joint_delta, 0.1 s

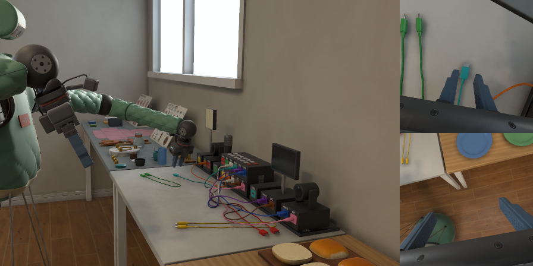R joints 102 116 -79 144 -83 83 -162, 395 -525 352, 41 8 -91, 20 -98 0, 110. L joints 73 62 -86 101 69 -103 154, 718 496 64, -18 38 -91, 91 42 0, 27. Torso joints 634. Base. Camera 498 -1392 549, 17 97 -17, 99 -17 2

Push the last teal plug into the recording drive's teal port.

L495500499498497505500500
